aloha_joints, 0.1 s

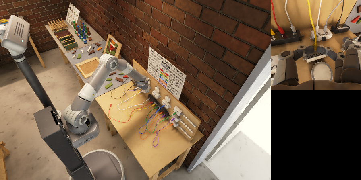R joints -22 55 -14 92 -92 -26 43, 751 206 1034, 41 32 -86, -2 94 34, 5, tips 0 -17 158, 30 95 176, 0 11 161, -30 95 176. Torso joints 987. Base. Camera 19 -713 2280, 38 56 -74, 83 -56 0
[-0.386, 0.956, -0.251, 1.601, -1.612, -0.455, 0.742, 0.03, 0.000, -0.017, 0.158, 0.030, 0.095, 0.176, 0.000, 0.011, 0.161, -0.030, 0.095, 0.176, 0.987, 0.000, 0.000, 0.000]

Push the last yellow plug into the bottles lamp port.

[-0.386, 0.967, -0.256, 1.575, -1.622, -0.461, 0.762, 0.00, 0.000, 0.000, 0.147, 0.030, 0.095, 0.176, 0.000, -0.015, 0.142, -0.030, 0.095, 0.176, 0.987, 0.000, 0.000, 0.000]
